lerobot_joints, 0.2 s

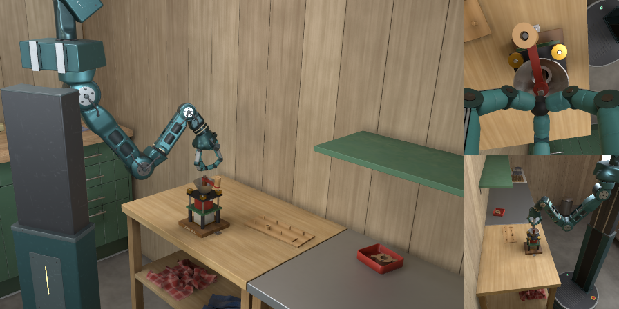R joints 40 28 113 -19 -104 -160, 398 -313 1098, 0 1 -100, -33 94 0, 14, tips 0 -17 136, 12 7 136, -13 8 136. Torso joints 802. Base. Camera -1236 -938 1766, 90 28 -33, 31 -95 2
{"j1.pos": 40.0, "j2.pos": 27.6, "j3.pos": 112.6, "j4.pos": -19.3, "j5.pos": -103.7, "j6.pos": -160.3, "grip.pos": 10, "thumb_x.pos": 0.0, "thumb_y.pos": -17.1, "thumb_z.pos": 135.6, "index_x.pos": 11.9, "index_y.pos": 6.9, "index_z.pos": 135.8, "middle_x.pos": -13.3, "middle_y.pos": 7.7, "middle_z.pos": 135.7, "t1.pos": 802.2, "forward.pos": 0.0, "left.pos": 0.0, "turn_left.pos": 0.0}

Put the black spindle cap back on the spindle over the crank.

{"j1.pos": 39.7, "j2.pos": 27.6, "j3.pos": 112.6, "j4.pos": -19.8, "j5.pos": -103.6, "j6.pos": -160.3, "grip.pos": 0, "thumb_x.pos": 0.0, "thumb_y.pos": -0.3, "thumb_z.pos": 122.9, "index_x.pos": -10.2, "index_y.pos": -5.9, "index_z.pos": 114.9, "middle_x.pos": 8.9, "middle_y.pos": -5.1, "middle_z.pos": 114.9, "t1.pos": 802.2, "forward.pos": -0.1, "left.pos": 0.0, "turn_left.pos": 0.0}
